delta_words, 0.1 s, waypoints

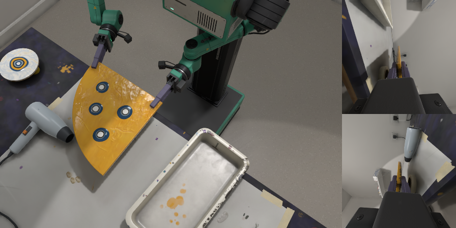R -277 869 599, -21 1 -98, 0 100 1, 12. L -62 870 441, -59 1 -81, 0 -100 -1, 12. Camera 1725, 0 90 43, 100 0 0

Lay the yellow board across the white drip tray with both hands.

R right 40 up 10 near 20 tipaway 0 close 12 L right 40 up 10 near 30 tipaway 0 close 12
